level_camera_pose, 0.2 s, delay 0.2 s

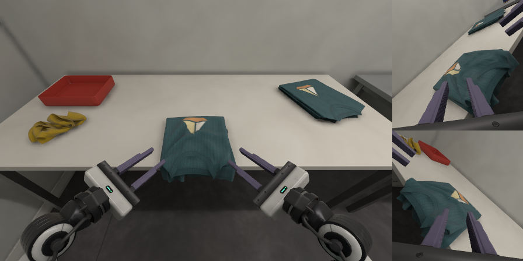R 127 391 271, -50 27 82, 71 -42 57, 40. L -124 391 272, 51 27 82, 70 42 -57, 40. Base. Head 0 45. Camera 1304, 0 71 71, 100 0 0
R532598318450527582571458557040 L469598318551527582570542443040 B500500500 E500500

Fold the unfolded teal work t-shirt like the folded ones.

R532597318450529582571460558040 L469598318551529581570541442040
